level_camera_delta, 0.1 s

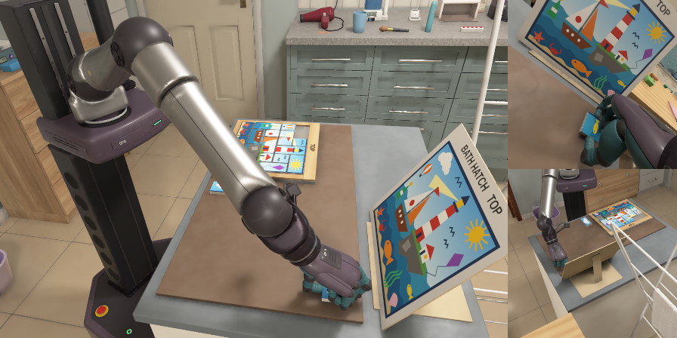R 114 569 389, 0 100 0, 98 0 -19, 23, tips 16 20 107, 17 71 107, 6 44 71, -10 40 63, -21 39 57. Camera 579, -3 58 81, 100 5 0

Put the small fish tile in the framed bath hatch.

R494479514500506500485t501510498i502491497m500500497r500500498l500500498
